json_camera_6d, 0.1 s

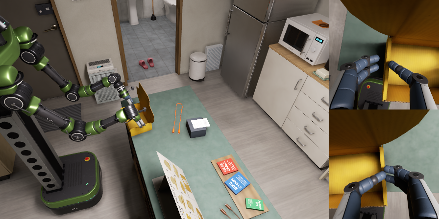R -156 99 1535, 33 58 75, 42 62 -66, 0, tips 0 -4 137, 12 8 141, -12 8 141. L -253 -47 1704, 33 58 75, 41 63 -66, 19, tips 0 17 143, 12 -19 145, -12 -19 145. Base. Camera 2064, -2 -72 -69
{"right": {"position": [-0.156, 0.099, 1.535], "rotation": [0.846, -0.533, 0.038, 0.421, 0.620, -0.662], "gripper": 0.000, "thumb": [0.000, -0.004, 0.137], "index": [0.012, 0.008, 0.141], "middle": [-0.012, 0.008, 0.141]}, "left": {"position": [-0.253, -0.047, 1.704], "rotation": [0.850, -0.526, 0.032, 0.412, 0.625, -0.663], "gripper": 0.019, "thumb": [0.000, 0.017, 0.143], "index": [0.012, -0.019, 0.145], "middle": [-0.012, -0.019, 0.145]}, "base": [0.000, 0.000, 0.000]}

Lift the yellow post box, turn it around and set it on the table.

{"right": {"position": [-0.158, 0.101, 1.556], "rotation": [0.844, -0.534, 0.039, 0.421, 0.616, -0.666], "gripper": 0.027, "thumb": [0.000, -0.023, 0.145], "index": [0.012, 0.022, 0.147], "middle": [-0.012, 0.022, 0.147]}, "left": {"position": [-0.255, -0.031, 1.719], "rotation": [0.850, -0.526, 0.032, 0.412, 0.624, -0.664], "gripper": 0.024, "thumb": [0.000, 0.023, 0.145], "index": [0.012, -0.022, 0.146], "middle": [-0.012, -0.022, 0.146]}, "base": [0.000, 0.000, 0.000]}
